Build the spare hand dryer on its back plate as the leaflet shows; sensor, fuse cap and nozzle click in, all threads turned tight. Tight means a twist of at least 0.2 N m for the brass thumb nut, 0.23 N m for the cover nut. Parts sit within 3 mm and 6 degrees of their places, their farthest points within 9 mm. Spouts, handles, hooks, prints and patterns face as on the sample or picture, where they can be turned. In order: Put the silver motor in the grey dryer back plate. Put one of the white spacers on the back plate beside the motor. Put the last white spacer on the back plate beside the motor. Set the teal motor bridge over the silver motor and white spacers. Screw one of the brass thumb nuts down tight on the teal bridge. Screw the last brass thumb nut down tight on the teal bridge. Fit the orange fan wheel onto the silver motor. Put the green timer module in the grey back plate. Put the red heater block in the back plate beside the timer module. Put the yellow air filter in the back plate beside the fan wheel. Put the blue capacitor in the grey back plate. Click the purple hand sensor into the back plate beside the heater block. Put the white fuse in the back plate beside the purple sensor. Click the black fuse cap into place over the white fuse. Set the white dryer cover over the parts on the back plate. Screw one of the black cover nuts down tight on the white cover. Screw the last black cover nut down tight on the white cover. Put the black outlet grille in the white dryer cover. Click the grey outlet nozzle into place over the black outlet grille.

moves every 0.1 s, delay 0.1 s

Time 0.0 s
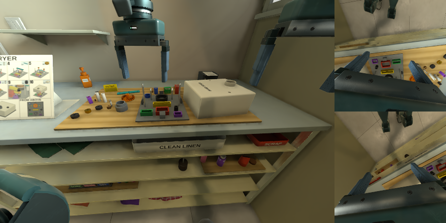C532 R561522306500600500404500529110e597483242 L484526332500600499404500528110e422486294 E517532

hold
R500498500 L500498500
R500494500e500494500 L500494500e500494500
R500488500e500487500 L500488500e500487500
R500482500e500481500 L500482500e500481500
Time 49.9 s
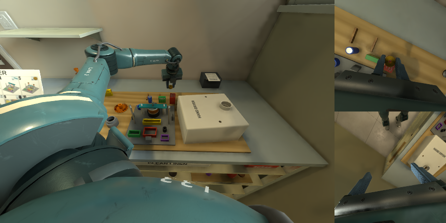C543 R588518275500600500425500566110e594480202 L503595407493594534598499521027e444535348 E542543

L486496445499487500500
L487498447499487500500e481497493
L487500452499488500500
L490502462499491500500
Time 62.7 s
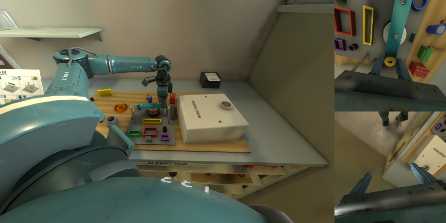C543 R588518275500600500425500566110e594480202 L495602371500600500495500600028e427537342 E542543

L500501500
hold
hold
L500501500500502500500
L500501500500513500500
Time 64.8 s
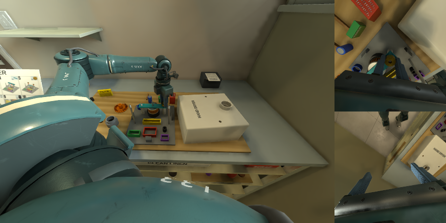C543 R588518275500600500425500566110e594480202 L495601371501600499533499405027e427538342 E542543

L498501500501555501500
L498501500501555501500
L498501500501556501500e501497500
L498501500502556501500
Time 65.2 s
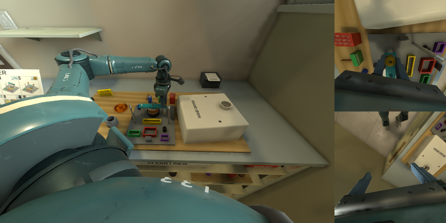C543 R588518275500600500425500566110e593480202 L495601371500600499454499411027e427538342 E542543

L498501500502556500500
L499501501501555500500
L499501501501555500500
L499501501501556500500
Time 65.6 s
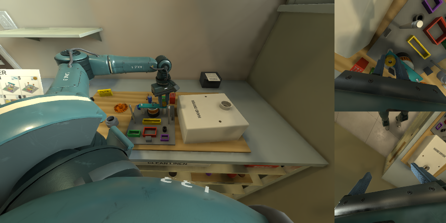C543 R588518275500600500425500566110e593480202 L495601371500600499407500463027e427538342 E542543

L499501501501556500500e498499499
L499501501501555500500
L499501501501554500500
L499501501501547500500
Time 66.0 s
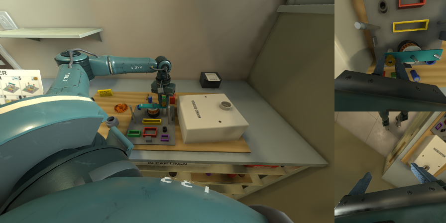C543 R588518275500600500425500566110e594480202 L495602371500600500413500550027e426539342 E542543

L500501501501537500500
L500501501501521500500
hold
hold
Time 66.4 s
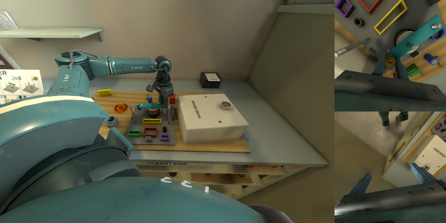C543 R588518275500600500425500566110e594480202 L495602371500600499443500582027e426539342 E542543

hold
L500501500501500500510
L500501500501500500508
hold
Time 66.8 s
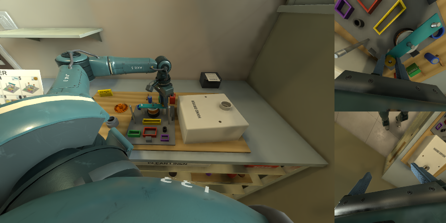C543 R588518275500600500425500566110e594480202 L495602371500600500444500583037e426539342 E542543

hold
L500499501500492500500
L500500501500479500500
L500500500500466500500e501497500
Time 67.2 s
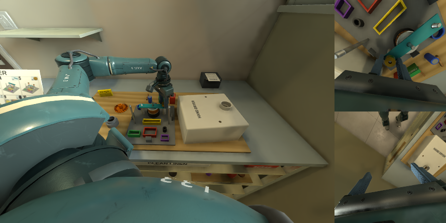C543 R588518275500600500425500566110e594480202 L495602371500600500437500578035e426539342 E542543

L500500500500454499500
L501499500500447499500
L500500500500444500500
L500500500500445500500
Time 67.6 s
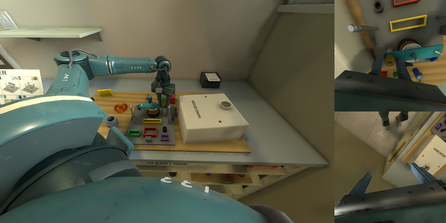C543 R588518275500600500425500566110e594480202 L495602371500600500402500521035e427539342 E542543

L500500500500445500500e501496500
L500500500500444499500
L500499500500444499500
L499500499499444499500
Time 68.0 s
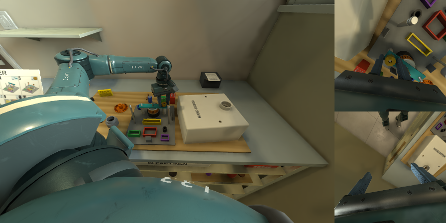C543 R588518275500600500425500566110e594480202 L495602371500600500418500443035e426538342 E542543

L500500500499444500500
L500500500500444500500
L500500500500445500500e501497500
L500500500500445499500
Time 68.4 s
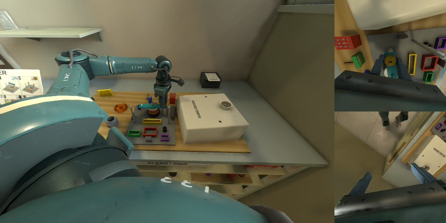C543 R588518275500600500425500566110e594480202 L495602371500600500485500401035e427538342 E542543

L500499500500445499500
L500500500500444500500
L500500500500444500500
L500500500500444500500
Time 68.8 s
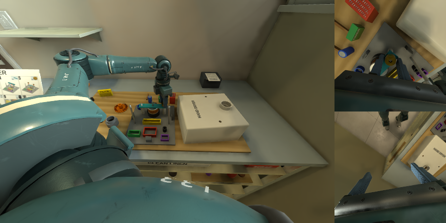C543 R588518275500600500425500566110e594480202 L495602371500600500552500415035e426538342 E542543

L500500500500445500500e501496500
L500500500500445499500
L500499500500444499500
L500500500499444500500
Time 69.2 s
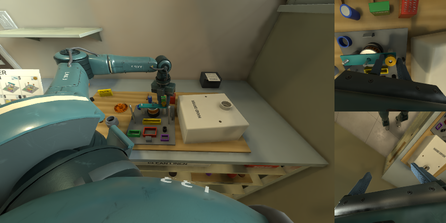C543 R588518275500600500425500566110e594480202 L495601371500600500598500479035e426537342 E542543

L500500500499445500500
L500500500500445500500
L500500500500444500500
L500500500500444500500e500498500
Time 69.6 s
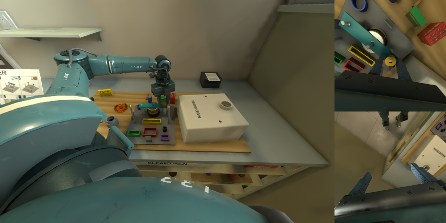C543 R588518275500600500425500566110e594480202 L495601371500600500576500565035e426538342 E542543

L500500500500445499500
L501499500500450499500
L500500500500458500500
L500500500500471500483
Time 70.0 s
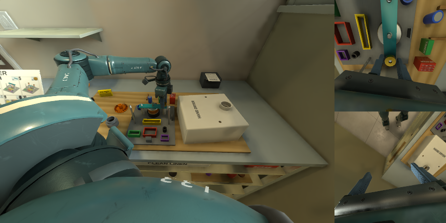C543 R588518275500600500425500566110e594480202 L495602371500600500511500599035e426538342 E542543

L500501500500487500500
L500501500500497500500
hold
hold
